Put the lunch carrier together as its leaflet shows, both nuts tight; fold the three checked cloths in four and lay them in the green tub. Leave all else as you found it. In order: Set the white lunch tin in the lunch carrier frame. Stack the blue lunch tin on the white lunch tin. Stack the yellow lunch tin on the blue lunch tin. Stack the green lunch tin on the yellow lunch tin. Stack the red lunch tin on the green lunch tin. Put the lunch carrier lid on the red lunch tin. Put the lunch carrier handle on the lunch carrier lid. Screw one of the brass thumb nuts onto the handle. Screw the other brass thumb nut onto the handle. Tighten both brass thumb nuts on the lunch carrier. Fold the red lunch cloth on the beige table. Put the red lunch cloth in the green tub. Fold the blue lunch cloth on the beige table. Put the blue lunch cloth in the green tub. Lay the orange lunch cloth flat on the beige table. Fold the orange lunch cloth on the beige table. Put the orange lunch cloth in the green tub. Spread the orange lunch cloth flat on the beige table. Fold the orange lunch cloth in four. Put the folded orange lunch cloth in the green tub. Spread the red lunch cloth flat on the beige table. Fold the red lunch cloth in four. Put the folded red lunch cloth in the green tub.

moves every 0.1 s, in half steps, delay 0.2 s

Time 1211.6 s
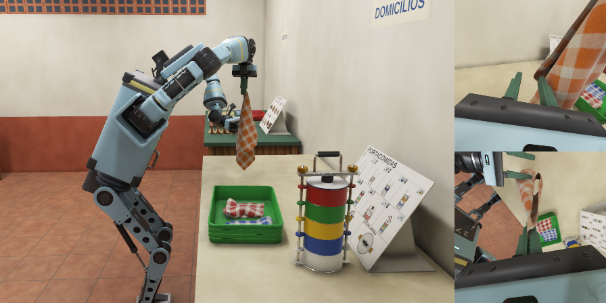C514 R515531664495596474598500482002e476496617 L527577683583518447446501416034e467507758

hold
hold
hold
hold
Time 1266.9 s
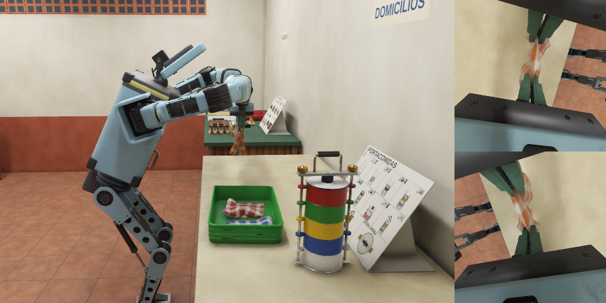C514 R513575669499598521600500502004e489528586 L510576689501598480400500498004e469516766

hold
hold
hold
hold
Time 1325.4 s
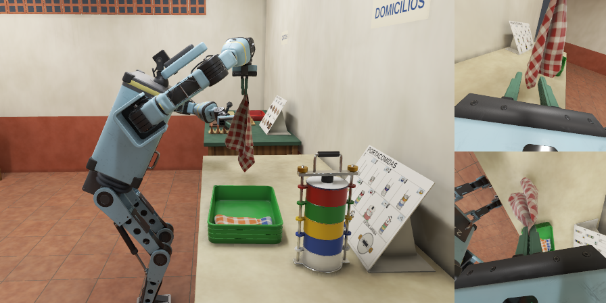C514 R516532663500599486600500496002e483503606 L506580711541517410409500459034e426565811

hold
hold
hold
hold
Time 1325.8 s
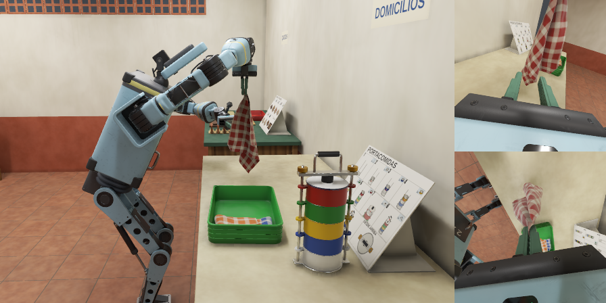C514 R516532663500599486600500496002e483503606 L506580711540517410409500459034e426565811

hold
hold
hold
hold
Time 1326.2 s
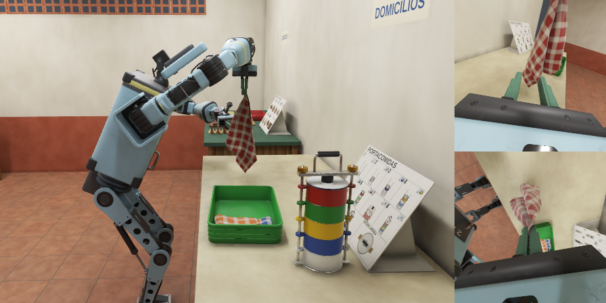C514 R516532663500599486600500496002e483503606 L506580711540517410409500459034e426565811

hold
hold
hold
hold
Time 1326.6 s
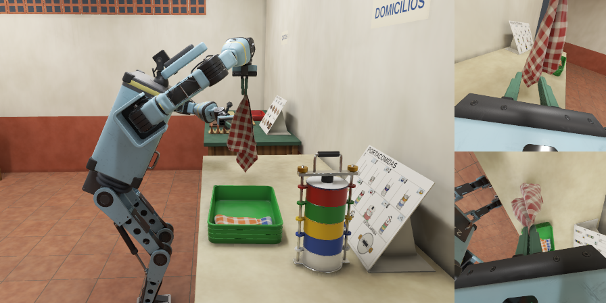C514 R516532663500599486600500496002e483503606 L506580711540517410409500459034e426565811

hold
hold
hold
hold
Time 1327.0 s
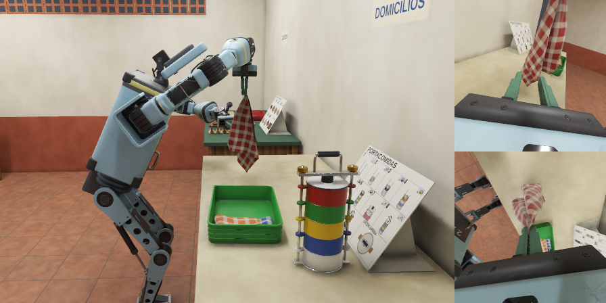C514 R516532663500599486600500496002e483503606 L506580711540517410409500459034e426565811

hold
hold
hold
hold
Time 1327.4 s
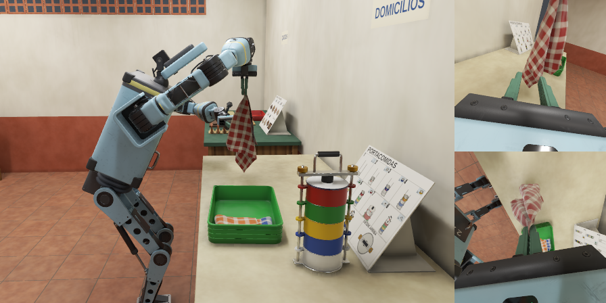C514 R516532663500599486600500496002e483503606 L506580711540517410409500459034e426565811

hold
hold
hold
hold
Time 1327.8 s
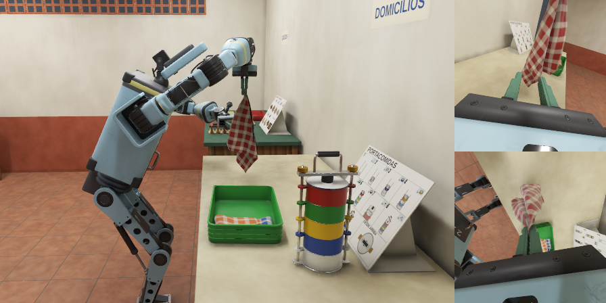C514 R516532663500599486600500496002e483503606 L506580711540517410409500459034e426565811

hold
hold
hold
hold
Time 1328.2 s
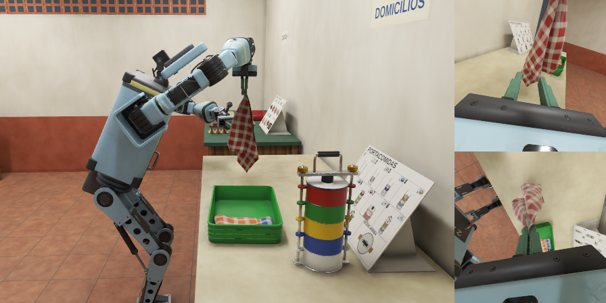C514 R516532663500599486600500496002e483503606 L506580711540517410409500459034e426565811

hold
hold
hold
hold
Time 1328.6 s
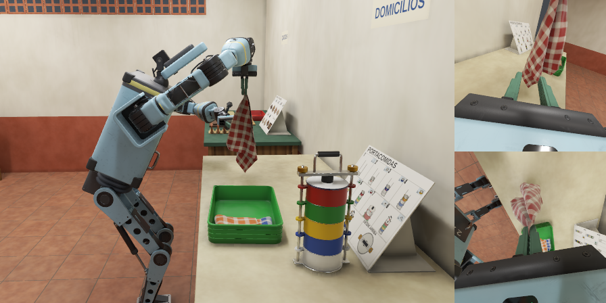C514 R516532663500599486600500496002e483503606 L506580711540517410409500459034e426565811

hold
hold
hold
hold
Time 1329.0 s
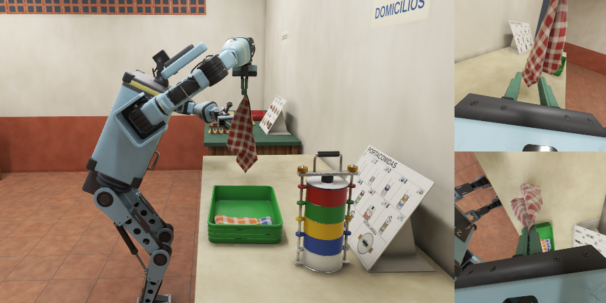C514 R516532663500599486600500496002e483503606 L506580711540517410409500459034e426565811

hold
R500500500500496500500 L500500498500502500500
R500500500500492502500 L500500496500504500500
R500500500500484502500e498496502 L503500494500506500500
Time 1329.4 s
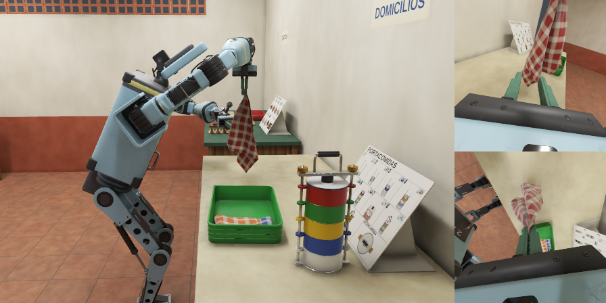C514 R516532663500599486600500497002e483504606 L506580711540517410409500459034e426565811

R500500500500476504500e492490499 L505500494502508500500e513512493
R500500500502470504500e492488499 L505500492502510500500
R502500500502468504500 L505500490502512500500
R500500500500466504500 L505498490502514500500
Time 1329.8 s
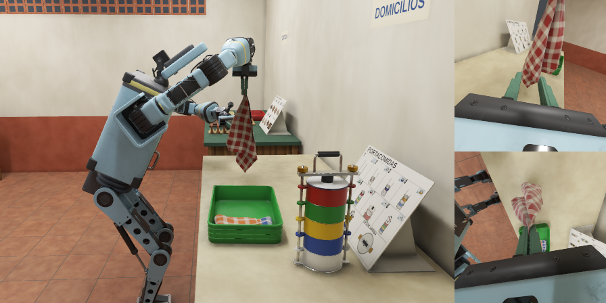C514 R516532663500599486599502511002e482502606 L507580710536518408407501464034e429568809

R500500500499464506500 L507498491502512500500
R500500500499464506500e502502500 L507500491502512500500
R500500500502464504500 L505500490502514500500
R500500500502464504500e496494500 L505500490502514500500
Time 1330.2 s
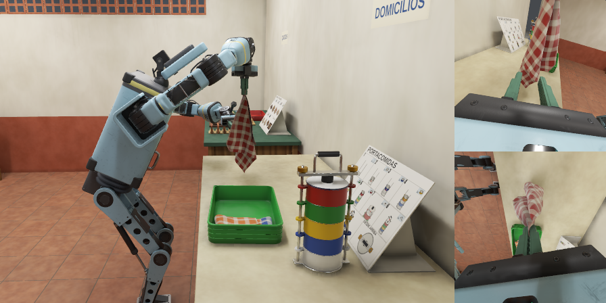C514 R516532663499599486593506537002e483503607 L508580708527519406404501473034e434569807

R500502500499464506500e492490501 L505502490502512500500
R500498500500466504500 L507500491502512500500
R500498500500466504500 L505498490502512500500
R500502500499464506500 L505500490504512500500
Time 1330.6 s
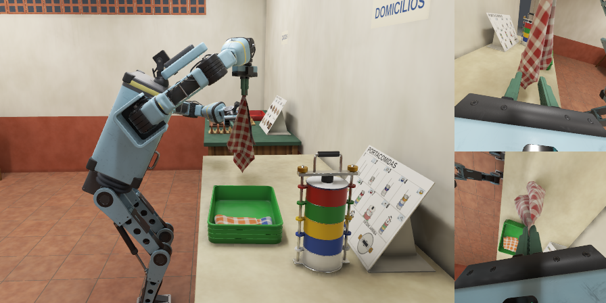C514 R516532663499599486581509558002e482502606 L509580706518521404402501482034e438570805

R500500500501464506500 L507500491504512500500
R500500500502466504500e500502496 L507500493502512500500
R500500500500464504500e494492499 L505500490502512500500
R500500500500464504500e492488501 L505500490502512498500
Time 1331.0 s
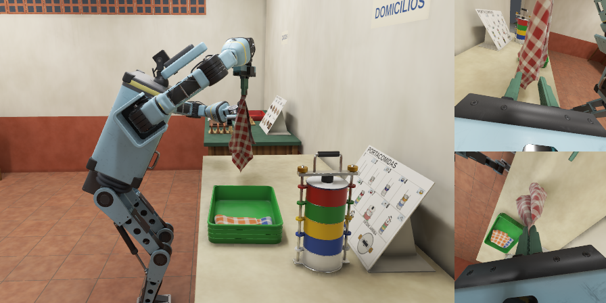C514 R516532663499599486563511577002e483503606 L511580704509523403400501491034e443570802

R500500500501464506500 L507500493502514498500
R500500500501466506500 L507500493502514500500
R500500500500466504500 L507500491502512500500
R500500500500464504500 L505500490502512500500
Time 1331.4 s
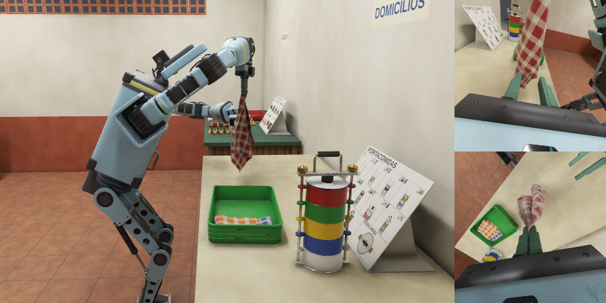C514 R516532663499599486536513592002e482503606 L512580702498524403400502502034e449571797

R500500500499464506500e500500500 L505500490502512500500
R500500500501466506500e494492499 L505500492502512500500
R500500500502466504500e492488499 L505500492502512500500
R500500500500464504500 L505502492502512500500
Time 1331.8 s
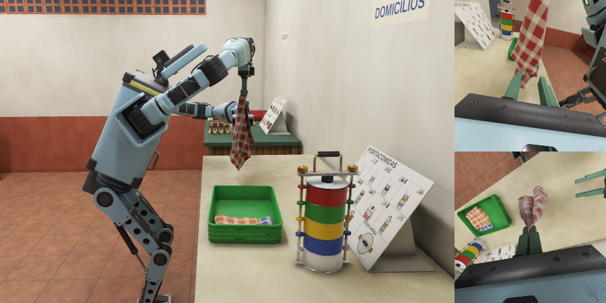C514 R516532663499599486513514598002e483503606 L513580700490526404401502511034e453571794

R500498500500464504500 L507498491502512500500
R500500500499464506500 L507500491502514500500
R500500500501466506500e502502500 L507500493502512500500
R500500500502466504500 L505500492504512500500
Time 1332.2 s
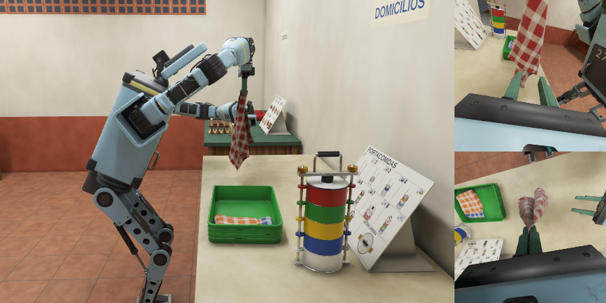C514 R516532663500599486483514598002e483503607 L515580698480527406402501521034e460571788

R500498500500464504500 L505498492504512498500
R500500500499464506500 L507500493502512498500
R500500500501464506500 L507502493502512500500e523506468
R500502500502466504500 L507500491502514500500
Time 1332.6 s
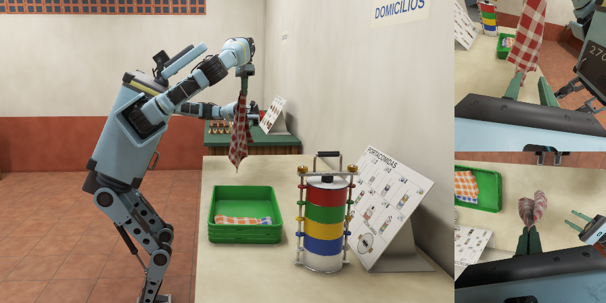C514 R516532663500599486460513591002e483504606 L516580697472529408404501529034e463570784

R500500500500466504500e500500500 L505500490502512500500
R500500500500468504500 L505500492502510500500
R500498502500474504500 L504500496502510500500
R500500500500482504500e498498500 L502500496502508500500
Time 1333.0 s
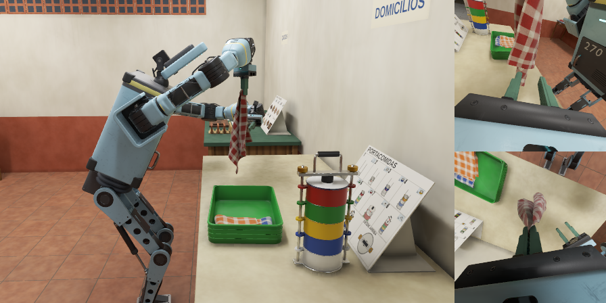C514 R516532663500599486437511577002e484505606 L517580695463530412408500539034e468570777

R500500500500488502500
L500500498500502500500
R498500500500498500500
hold
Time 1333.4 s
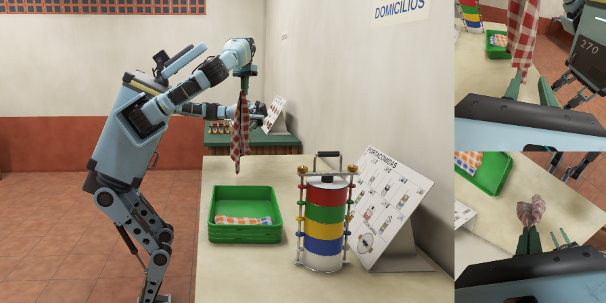C514 R516532663500599486426509567002e484505607 L518580694458531415410500544034e471569773

hold
hold
hold
hold
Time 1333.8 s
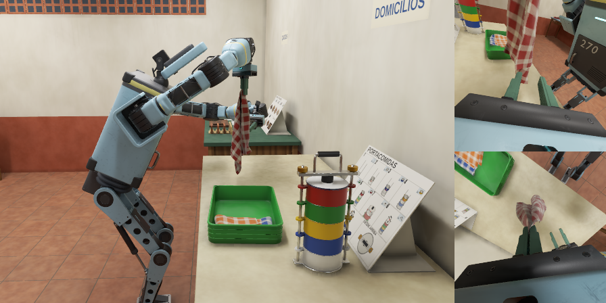C514 R516532663500599486426509566002e484505606 L518580694458531415410500544034e471569773

hold
hold
hold
hold
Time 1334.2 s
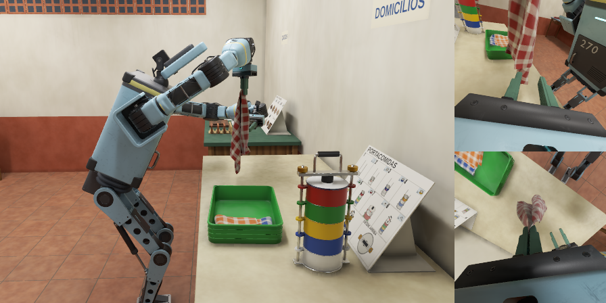C514 R516532663500599486426509566002e484505606 L518580694458531415410500544034e471569773

hold
hold
hold
hold
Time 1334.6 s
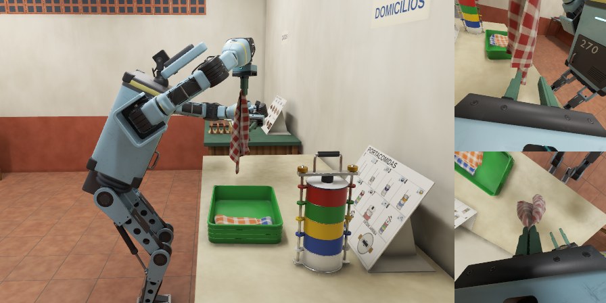C514 R516532663500599486426509566002e484505606 L518580694458531415410500544034e471569773

hold
hold
hold
hold
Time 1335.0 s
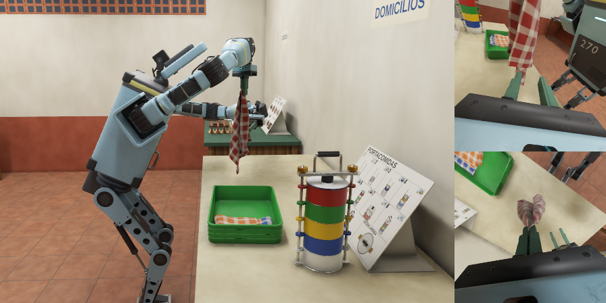C514 R516532663500599486426509566002e484505606 L518580694458531415410500544034e471569773

R500500500502498498500
R502500500506498497500
R500500500511498495500
R500502500515496493500
R500502500517494490500
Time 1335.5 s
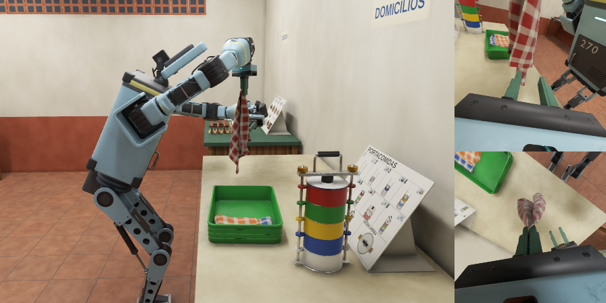C514 R516532663502599490425508566002e484505604 L518580694458531415410500544034e471569773

R500500500521494488500
R500500500523494488500
R500500498523494488500
R500500500523494488500e493510449
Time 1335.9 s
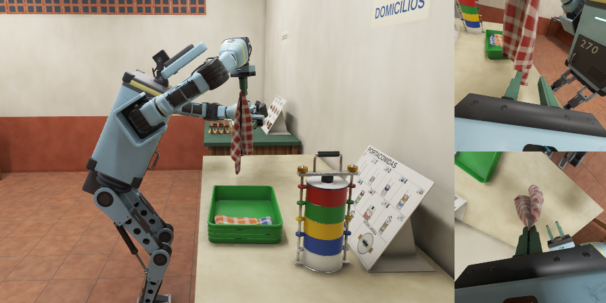C514 R516532663511599505423505564002e484507594 L518580694458531415410500544034e471569773

R500500500523494486500
R500498500521494486500
R500498500521492488500
R500498500523492488500
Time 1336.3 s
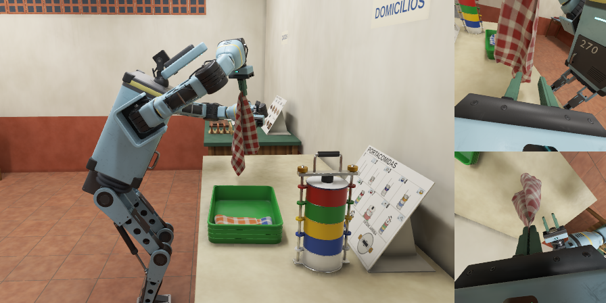C514 R516532663519596520421503561002e483509586 L518580694458531415410500544034e471569773

R500500500521494488500
R498498500519496490500
R498498500517496492500
R500500500513496493500
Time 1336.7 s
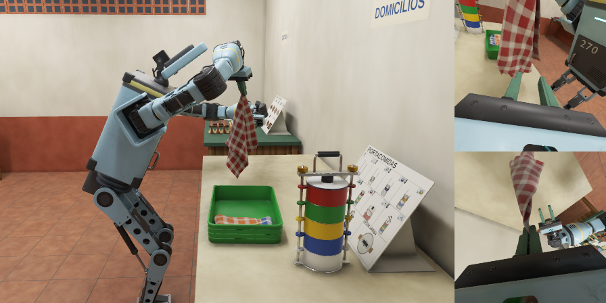C514 R516532663527589536418501558002e482514576 L518580694458531415410500544034e471569773

R500500498506498497500
R500500500
hold
hold
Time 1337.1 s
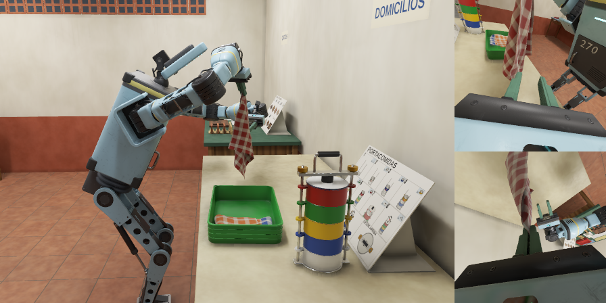C514 R516532662530585544417500556002e481517571 L518580694458531415410500544034e471569773

hold
hold
hold
hold
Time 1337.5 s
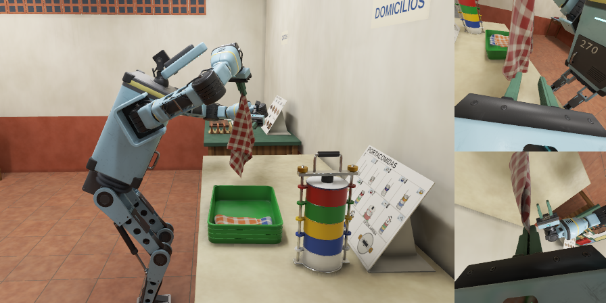C514 R516532663529585544417500556002e481517571 L518580694458531415410500544034e471569773

hold
hold
hold
hold
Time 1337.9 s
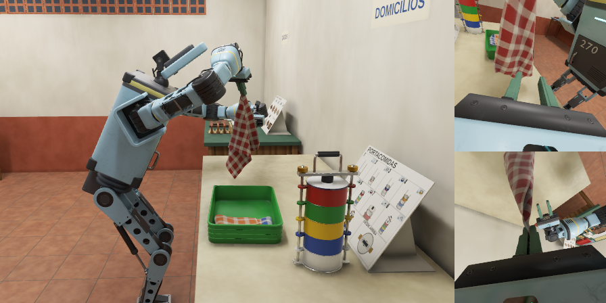C514 R516532663529585544417500556002e481517571 L518580694458531415410500544034e471569773

hold
hold
hold
hold
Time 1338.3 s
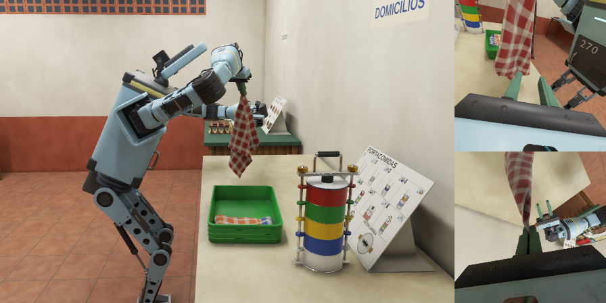C514 R516532663529585544417500556002e481517571 L518580694458531415410500544034e471569773

hold
hold
hold
hold
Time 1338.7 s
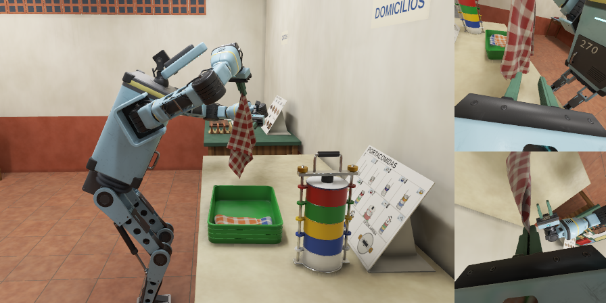C514 R516532663529585544417500556002e481517571 L518580694458531415410500544034e471569773

hold
hold
hold
hold
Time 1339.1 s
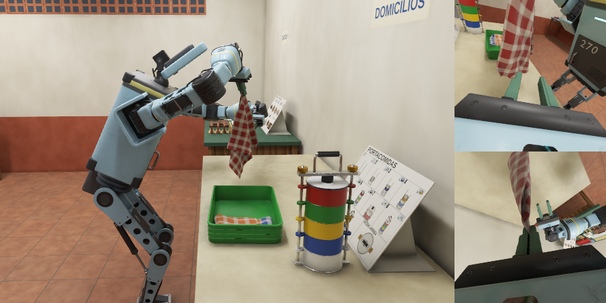C514 R516532663529585544417500556002e481517571 L518580694458531415410500544034e471569773

hold
hold
hold
hold
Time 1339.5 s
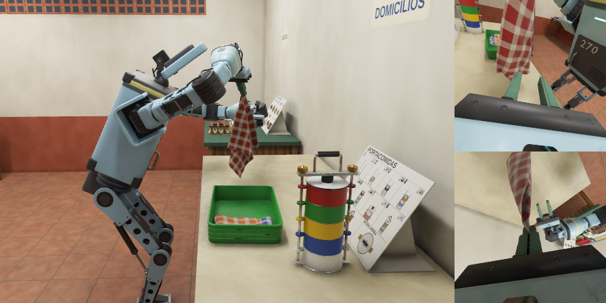C514 R516532663529585544417500556002e481517571 L518580694458531415410500544034e471569773

hold
hold
hold
hold
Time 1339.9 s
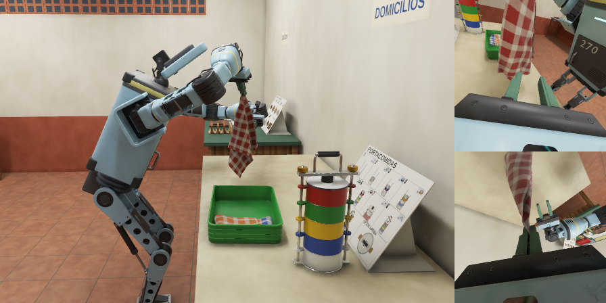C514 R516532663529585544417500556002e481517571 L518580694458531415410500544034e471569773

hold
hold
hold
hold
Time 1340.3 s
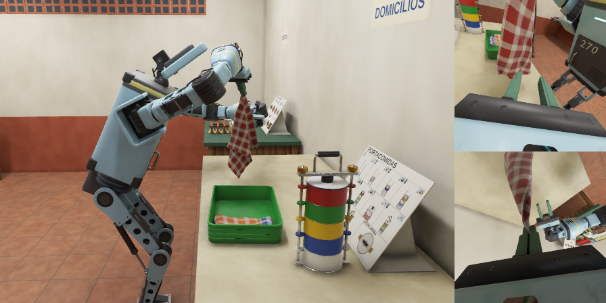C514 R516532663529585544417500556002e481517571 L518580694458531415410500544034e471569773

hold
hold
hold
hold
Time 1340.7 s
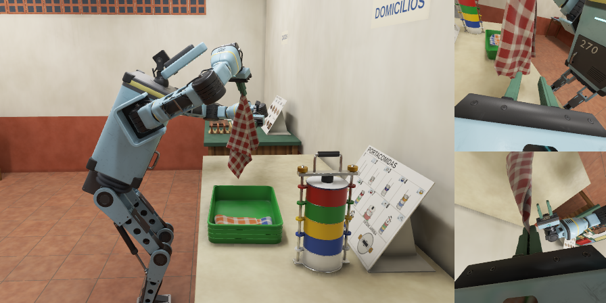C514 R516532663529585544417500556002e481517571 L518580694458531415410500544034e471569773

hold
hold
hold
hold
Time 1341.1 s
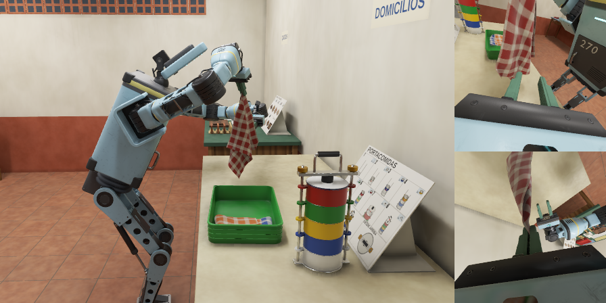C514 R516532663529585544417500556002e481517571 L518580694458531415410500544034e471569773

hold
hold
hold
hold
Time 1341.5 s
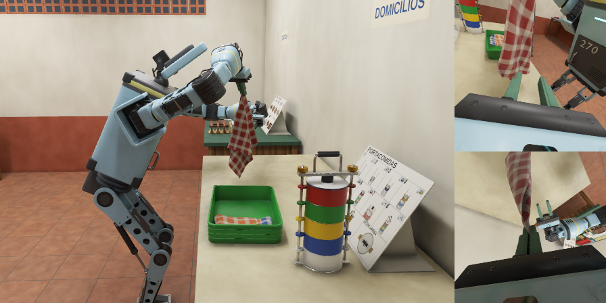C514 R516532663529585544417500556002e481517571 L518580694458531415410500544034e471569773

hold
hold
hold
hold
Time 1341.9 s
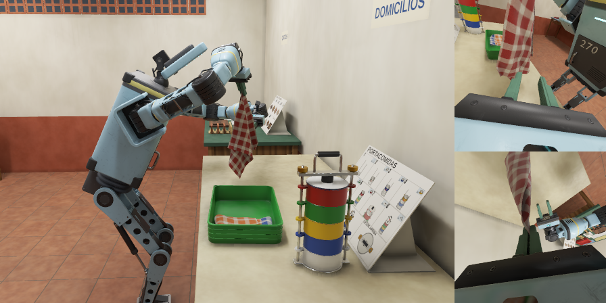C514 R516532663529585544417500556002e481517571 L518580694458531415410500544034e471569773

hold
hold
hold
hold
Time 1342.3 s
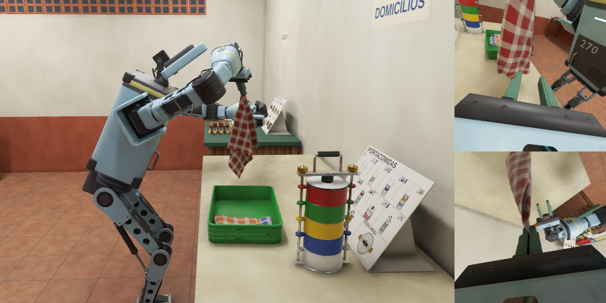C514 R516532663529585544417500556002e481517571 L518580694458531415410500544034e471569773

hold
hold
hold
hold
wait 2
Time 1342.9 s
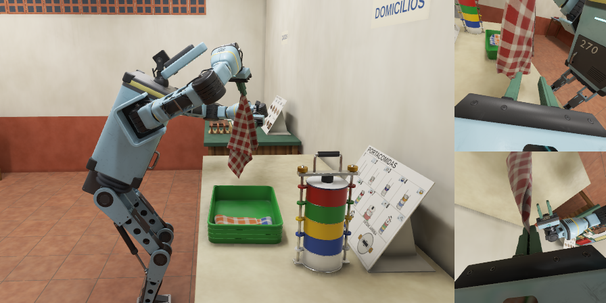C514 R516532663529585544417500556002e481517571 L518580694458531415410500544034e471569773

hold
hold
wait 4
Re510516503
Re519530510
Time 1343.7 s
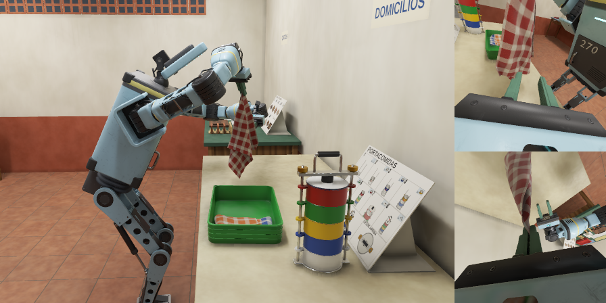C514 R516532663529585544417500556002e481517571 L518580694458531415410500544034e471569773

Re519534510
Re519534512
R500498500500500498500e517530512
R500498500500502498500
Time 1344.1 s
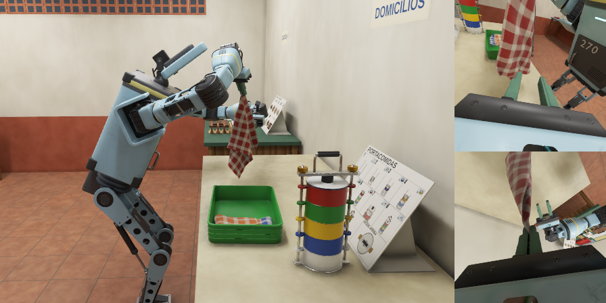C514 R516532663529585544417500556002e485524574 L518580694458531415410500544034e471569773

R500500500500508500500 L498502500500498500500
R500502500500514500500 L496504500500496500500
R500500502500520500500 L494502499
R500500502500524500500 L492502499498496500500
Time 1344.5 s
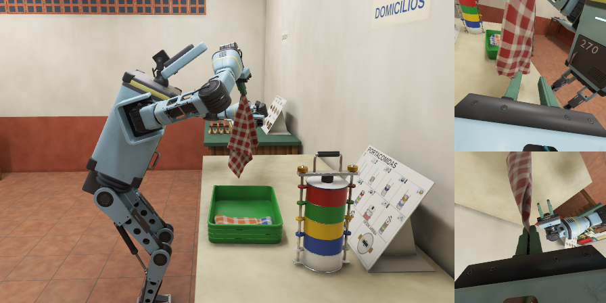C514 R516532663532585542420500560002e486525575 L518580694459531414410500543034e470569774

R500500500500528500500 L492502499498494500500
R500500500500528500500 L492504501
R500500500500528500500 L494502499500496500500
R502500500500530500500 L494504499500494502500
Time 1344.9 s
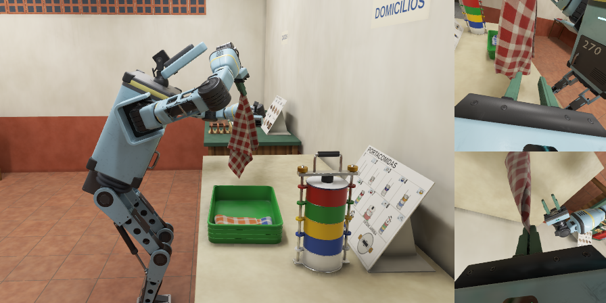C514 R516532663538585537430500572002e486523576 L516581694462530413408500540034e468570776

R500500500500530500500 L492504499498494502500
R500500500500528500500 L492502499498496500500
R500500500500528500500 L492502499500496500500
R500500498500530500500 L492504499500494500500
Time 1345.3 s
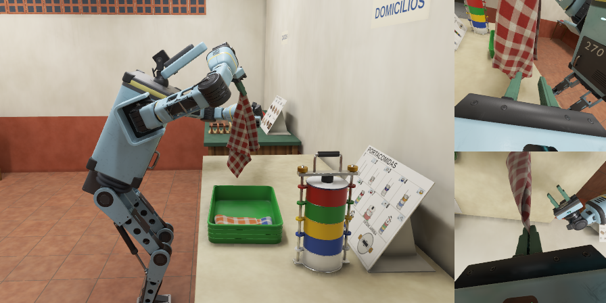C514 R516532663546585527450500587002e486519580 L514581694465529411407500537034e466572780

R500500500500530500500e496478518 L492504499500494500500
R500498500500528500500 L492502499500496500500
R500500500498528500500 L494502499498496500500
R500500500498530500500 L494504499498494500500
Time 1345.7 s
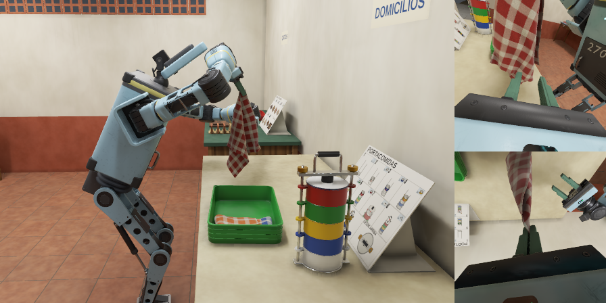C514 R516532663550585518468500595002e485515583 L513582694468530410406500533034e464573782

R500500500500530500500 L494504499
R500500500500528500500e492476519 L492504499500496500500
R502500498500528500500 L492504499500494502500
R500500500500528500500 L490502499500494502500
